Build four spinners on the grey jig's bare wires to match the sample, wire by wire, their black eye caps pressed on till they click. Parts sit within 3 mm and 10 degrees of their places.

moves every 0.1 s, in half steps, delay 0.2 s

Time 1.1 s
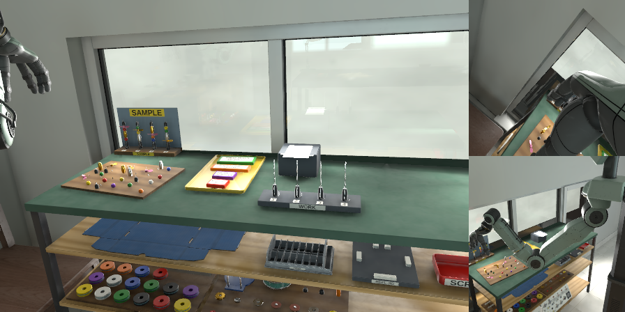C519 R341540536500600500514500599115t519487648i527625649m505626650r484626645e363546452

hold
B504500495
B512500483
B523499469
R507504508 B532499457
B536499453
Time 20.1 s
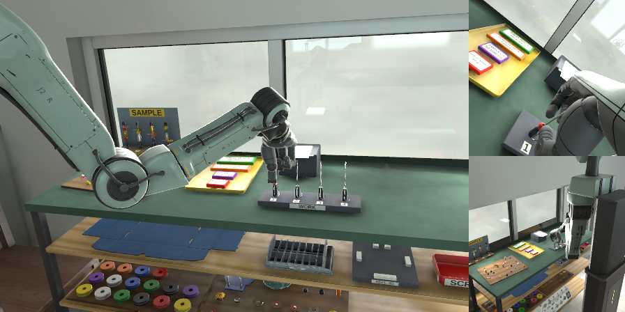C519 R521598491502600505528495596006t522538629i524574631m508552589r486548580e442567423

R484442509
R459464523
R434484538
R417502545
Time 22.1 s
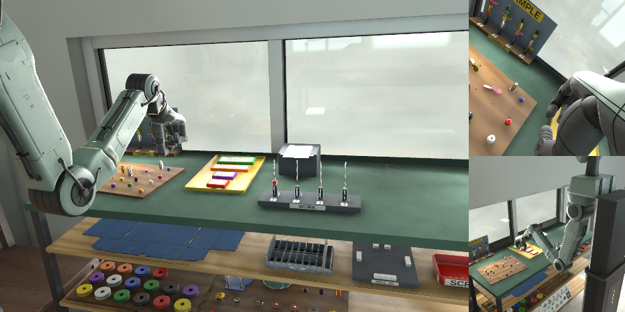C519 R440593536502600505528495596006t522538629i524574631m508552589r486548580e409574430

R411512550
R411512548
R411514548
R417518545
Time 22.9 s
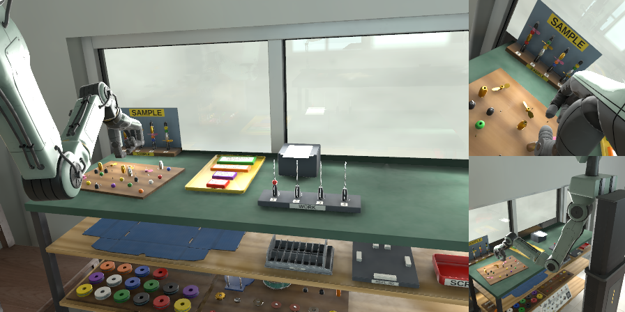C519 R402601556502600505528495596006t522538629i524574631m508552589r486548580e399571441

R500506500
hold
hold
R500520500
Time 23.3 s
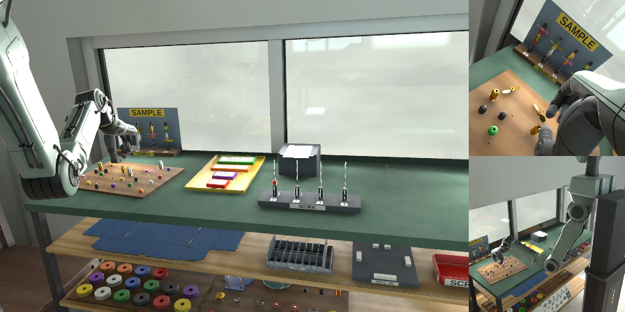C519 R401604557502600505528495596006t522538629i524574631m508552589r486548580e399571441

R500540500500500503500
R500538500
R500526500
R500516500
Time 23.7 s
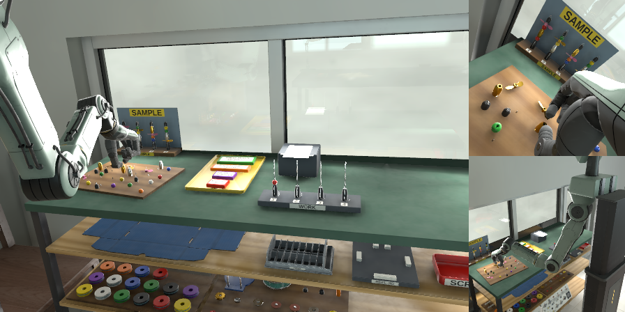C519 R400611558501600505528495596006t522538629i524574631m508552589r486548580e399571440

R500508500
hold
hold
Rt500502500i500498500
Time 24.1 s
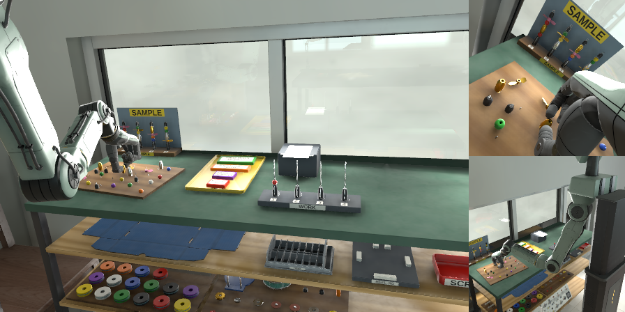C519 R400613558501600505528495596006t522538629i524574631m508552589r486548580e399572440

Rt500505500i500495500
hold
Rt500504500i501494500
Rt500499499i500499499
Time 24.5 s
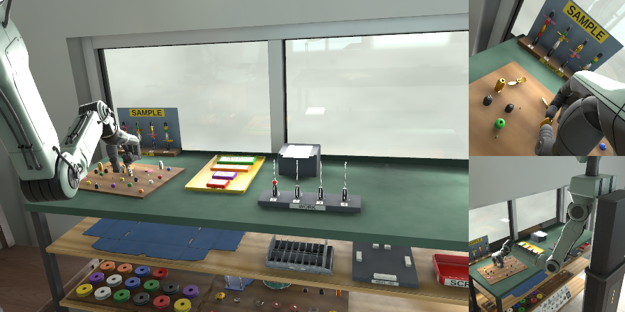C519 R400613558501600505528495596001t522542629i524571631m508552589r486548580e399572440

Rt501501498i501497498m500500498r500500498
Rt501503497m500500496r500500496
Rt501504498i501496498
Ri500497499m500500496r500500496
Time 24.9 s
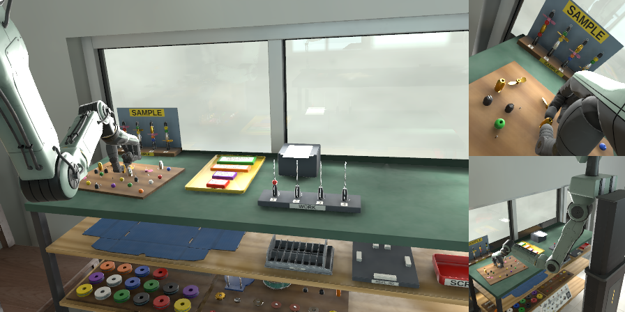C519 R400613558501600505528495596000t522541628i525569630m508552588r486548578e399572439

Rm500500496r500500497
Rm500500496r500500497
R500498500m500500496r500501497
R500482500
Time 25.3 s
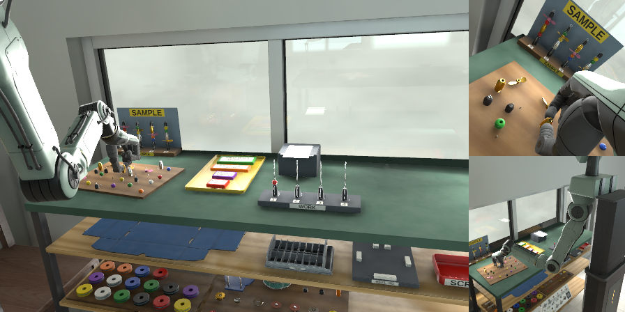C519 R400613558501600505528495596000t522542628i524569630m508552582r486548573e399572439

R501460499m500501497r500501498
R510444493r500501498
R526438484
R553446472
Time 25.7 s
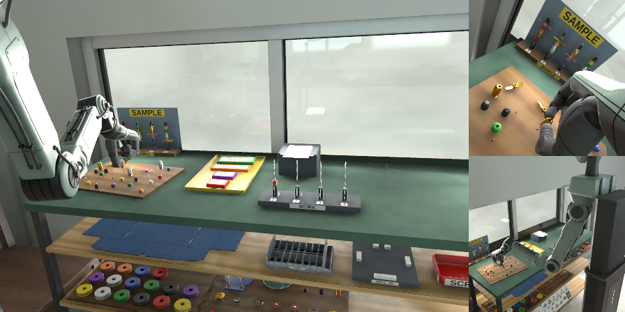C519 R401606557501600505528495596001t522542628i524569631m508553579r486550570e399571440

R577462457
R592476450
R593482448
R593486448499500499500
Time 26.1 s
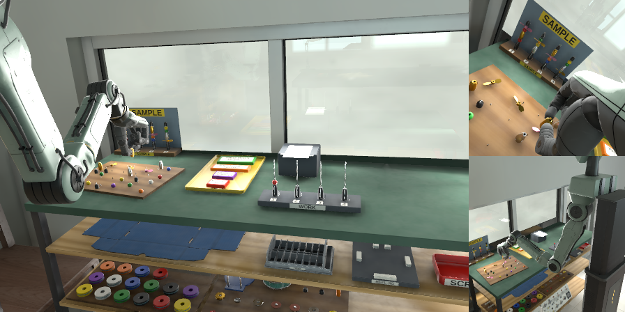C519 R417596548501600506528494596001t522542628i524569631m508553578r486550569e404573436

R595486450
R593486448
R593484448
R593484448
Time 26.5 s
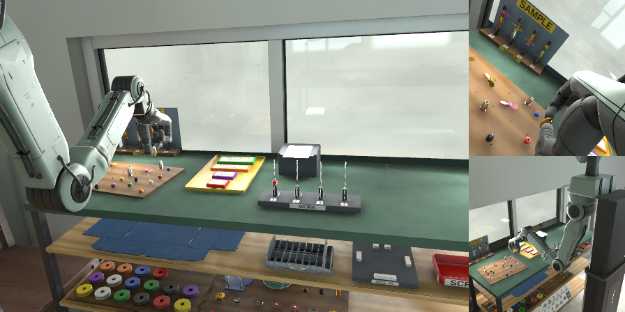C519 R438593537501600506528494596001t522542628i524569631m508553578r486550569e409574429

R593486448
R593486448
R595486450
R595484450
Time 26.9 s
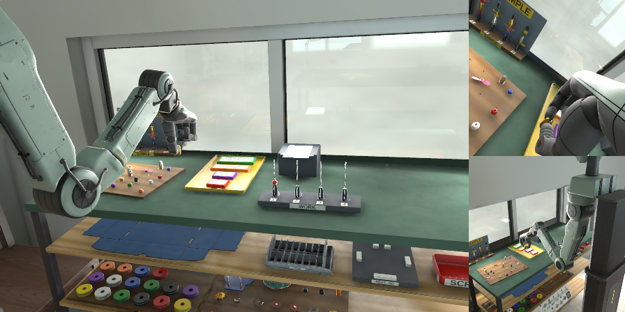C519 R462589524501600506528494596001t522542628i524569631m508553578r486550569e415574427

R593484448
R593486448
R592486450
R593484448
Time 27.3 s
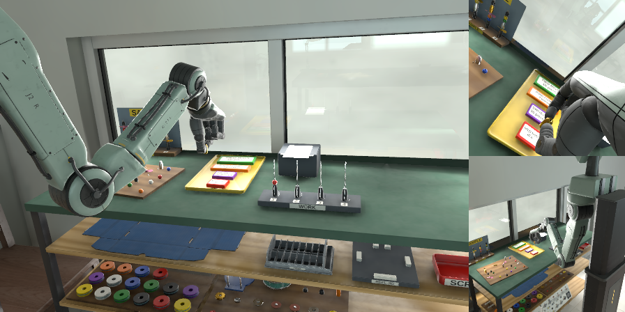C519 R483586512501600506528494596001t522542628i524569631m508553578r486550569e423573427

R593484448
R593484448
R592484450
R590486451
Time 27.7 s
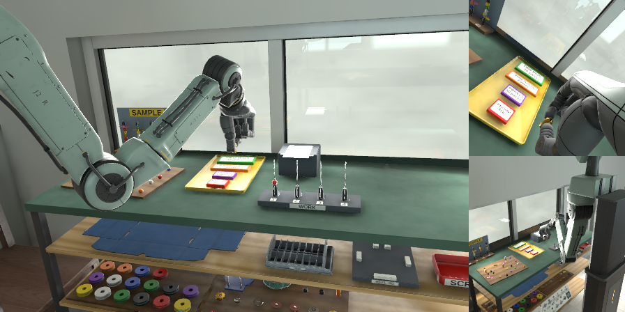C519 R504582500501600505528495596001t522542628i524569631m508553578r486550569e435569427

R583488455
R564492464
R541498477
R519502488
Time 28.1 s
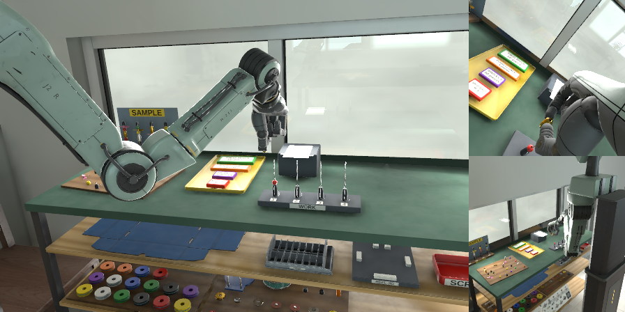C519 R519580492500600505528495596001t522542628i524569631m508553578r486550569e446564426

R504500499
hold
hold
R499512501501500499500
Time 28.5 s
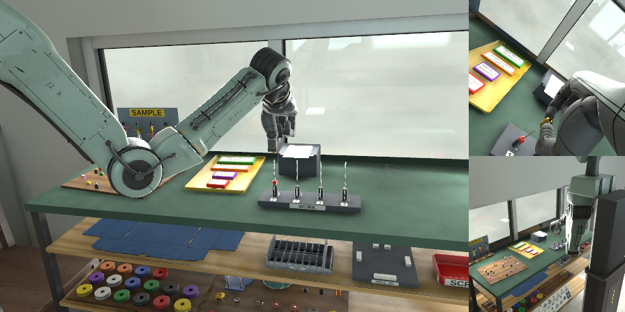C519 R522580491501600505528495596001t522542628i524569631m508553578r486550569e448564426

R499522501
R499520501501500499500
R499514501
R500512500
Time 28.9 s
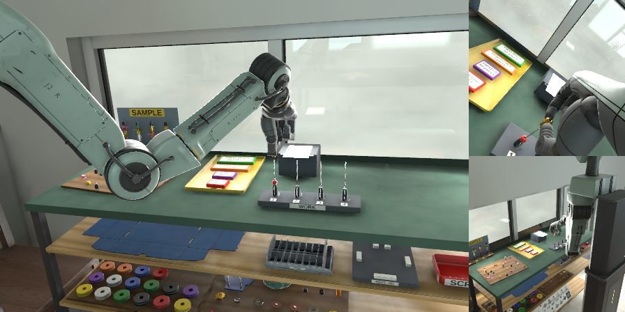C519 R522584491502600506528494596001t522542628i524569631m508553578r486550569e446565425

R500514500
R500522500
R499532499
R500538500
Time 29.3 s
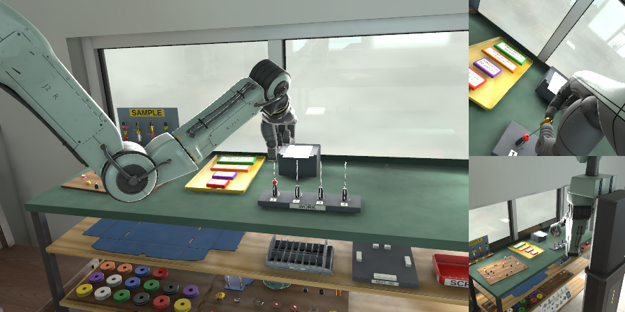C519 R522589491502600506528494596001t522542628i524569630m508553578r486550569e445566424

R500538500
R500536500
R500534500
R499524501
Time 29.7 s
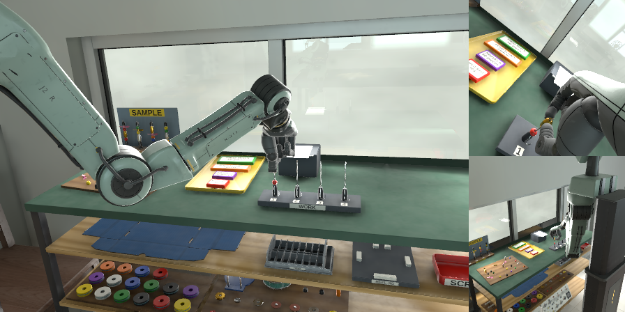C519 R522596491502600506528494596000t522542628i524569630m508553578r486550569e442567423

R499510501t501503500
R500502500t500501500i500499500
Rt500500499i500501500
R500500500501500501500t500499499
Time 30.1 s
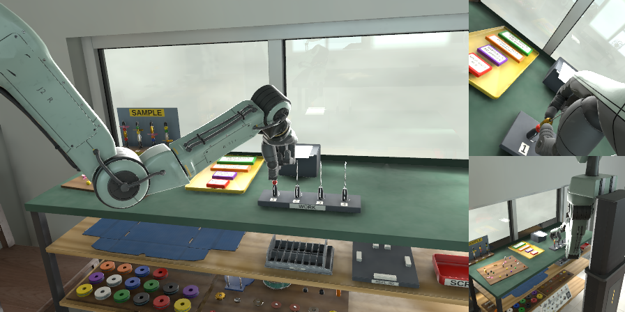C519 R522600491502600506528494596001t522541629i524569631m508553578r486550569e441567423

Ri500501500
R500498500500500500500t500499500i500501500
Rt500497500i499503500
hold
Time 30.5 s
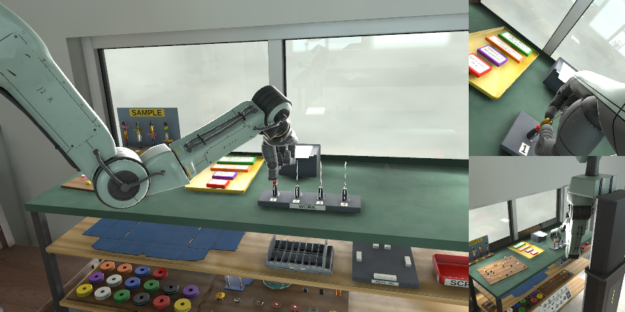C519 R522600491501600507528493596003t522540628i524570631m508553578r486550569e441567423

Rt500499500i499503500m500499503r500499503
Ri500502500m500499506r500499506
Ri500501500m500500507r500499507
Rm500500507r500499506
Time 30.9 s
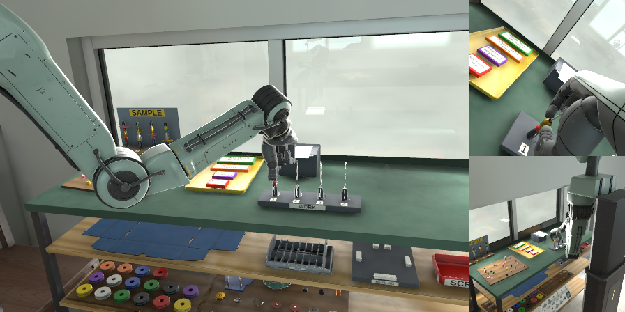C519 R522600491501600507528493596006t522538628i524574631m508552581r486549572e442567423

Rm500500505r500499504
Rm500500503
Rm500500502
R500498500r500500501
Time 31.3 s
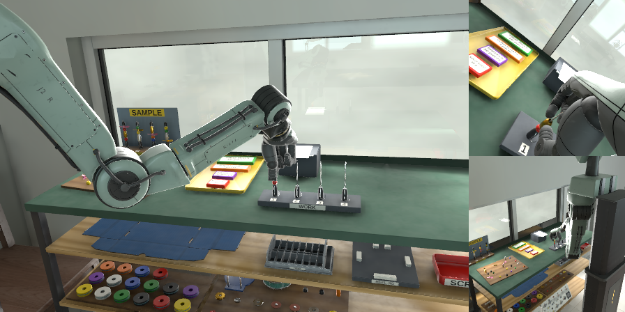C519 R522600491501600507528493596006t522538628i524574631m508552589r486548579e442567423

R500482500
R500460500
R500438500
R494428503
R475438514500494500500
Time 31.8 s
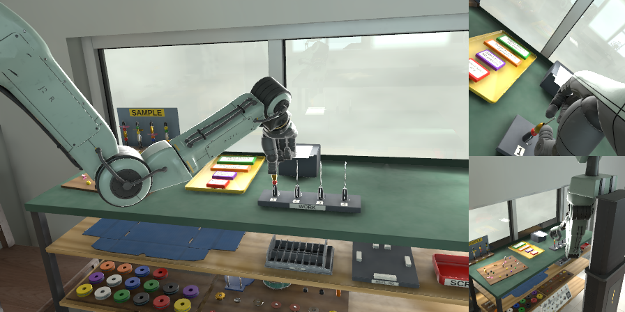C519 R521589491502600507528493596006t522538628i524574631m508552589r486548580e443566424

R450458528500488500500
R427478541499484501500
R412492549499480501500
R405498553500478500500
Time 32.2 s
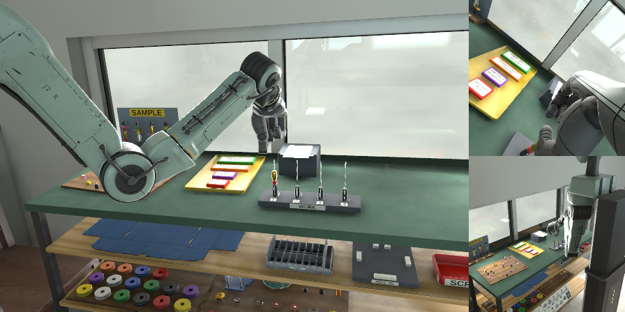C519 R511581497502600507521493598006t522538628i524574631m508552589r486548580e442566427

R405500553500478500500
R405500553500480503500
R405500553500480503500
R405500553501478501500
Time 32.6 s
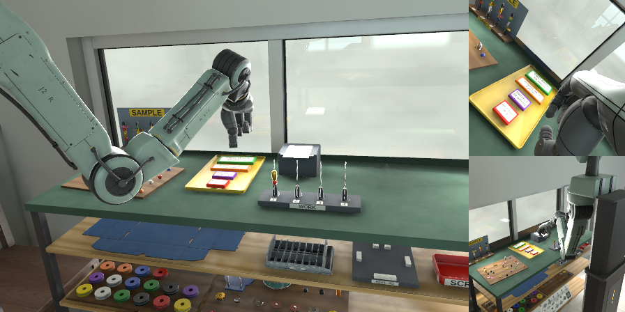C519 R490581508501600506504494600006t522538628i524574631m508552589r486548580e434569430

R405502553501478501500
R407512552500480500500
R409524552500480500500
R412534549500480503500
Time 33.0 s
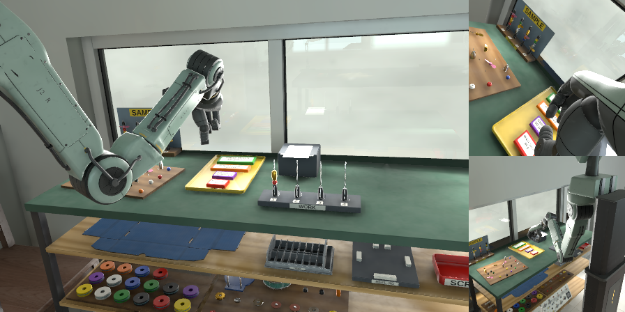C519 R469582520500600506488494599006t522538628i524574631m508552589r486548580e427570433

R414542548500480503500
R417550548501478501500
R420554545503478500500
R424556541501480501500
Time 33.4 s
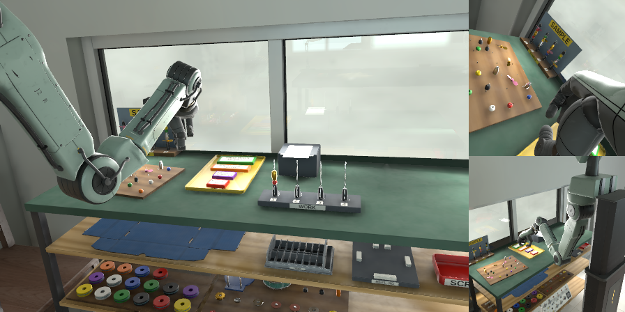C519 R449591531499600505472495596006t522538628i524574631m508552589r486548580e421571435

R433556539501482501500
R456550526
R481542512503496500500
R496524504
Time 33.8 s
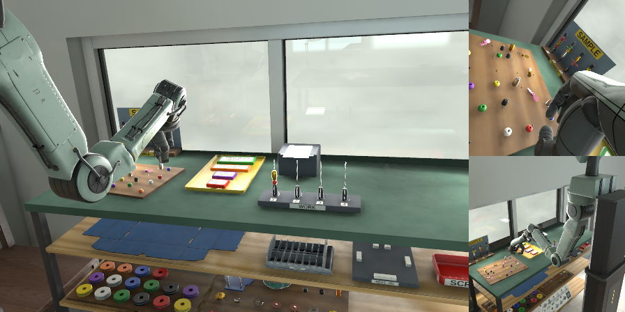C519 R434604539498600505460495592006t522538628i524574631m508552589r486548580e416571437

R500506500500500500500
hold
R500500500
R500504500
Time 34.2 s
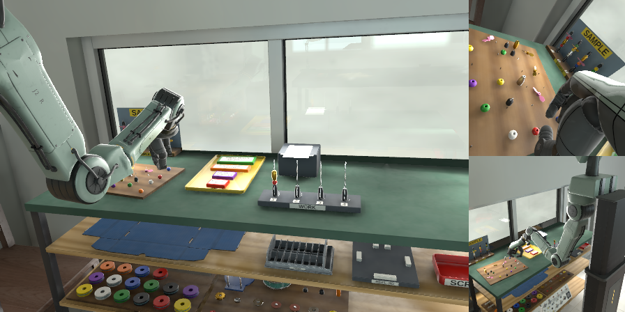C519 R434606540498600505460495591006t522538628i524574631m508552589r486548580e416571436

R500522500
R499540499501500501500
R499538499
R500526500
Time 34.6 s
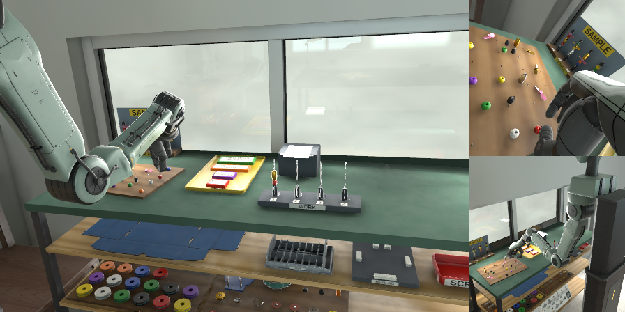C519 R434611540497600505460494591006t522538628i524574631m508552589r486548580e415572435

R500516500
R500508500
R500502500
hold
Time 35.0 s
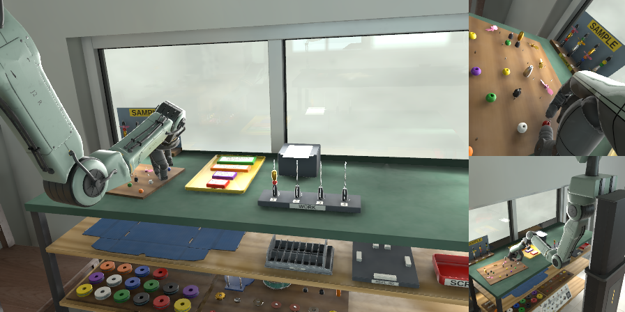C519 R434615540497600505460494591006t522538628i524574631m508552589r486548580e415572434

Rt500501501i500498500
Rt500504501i500495500
hold
Rt500504500i500495500
Rt500503500i500495500
Rt500499500i500497500
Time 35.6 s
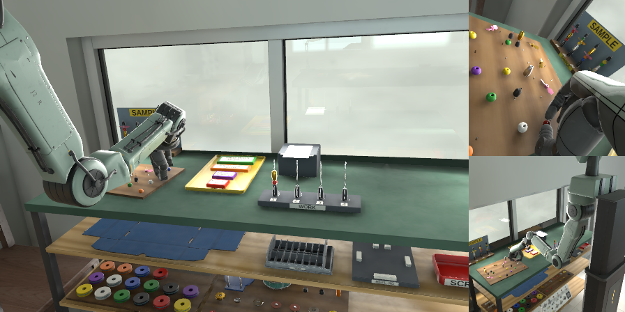C519 R434615540497600505460494591000t522542629i524570631m508552589r486548580e415572434

Rt501500498i501498498m500500499r500500499
Rt501502498i501498497m500500496r500500497
Rt501504498i501496498r500500496
Rt500504499i500496499m500500496
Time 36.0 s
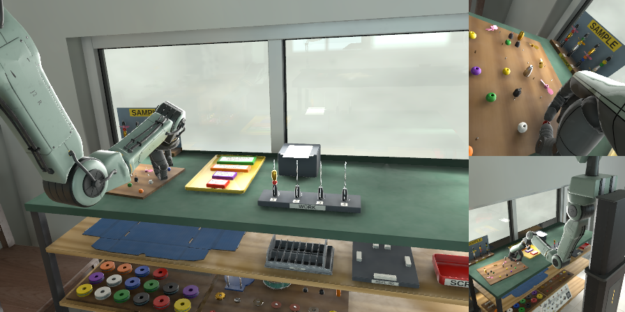C519 R434615540497600505460494591000t523541628i525568631m508552588r486548578e415572434

Rm500500496r500500497
Rm500500496r500500497
Rm500500497r500501497
R500496500
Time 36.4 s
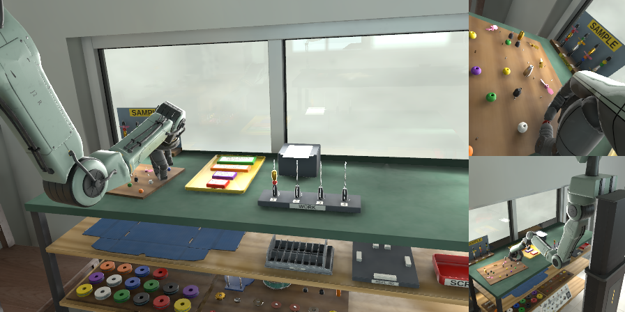C519 R434615540497600505460494591000t523542629i524568632m508552583r486548575e415572434

R500480500
R501460499m500501499r500501499
R513440494500504500500
R525426486500508500500
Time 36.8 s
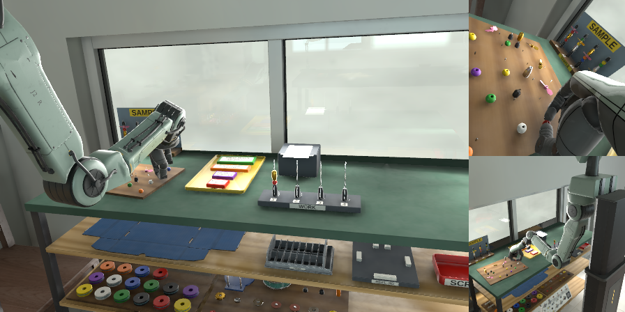C519 R434612540497600506460494591000t523542629i524568632m508552581r486549572e415572435

R548426473500512500500
R569432463497518500500
R579440456497522500500
R583448452499522501500
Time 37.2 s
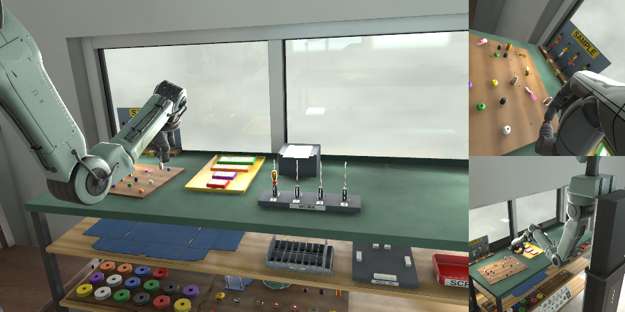C519 R442596535498600506467493594000t523542629i524568632m508553580r486550572e419571435

R588456451499522501500
R590462451497522500500
R592472450499520499500
R595484447499520499500
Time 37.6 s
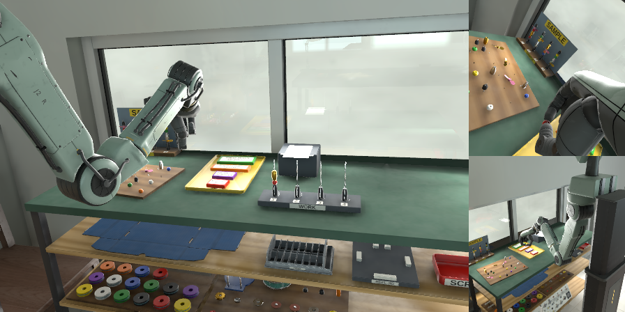C519 R460585525498600507483493598000t523542629i524568632m508553580r486550572e425571433

R596492446497522500500
R596496446497522500500
R596498446499522499500
R595500447499522499500
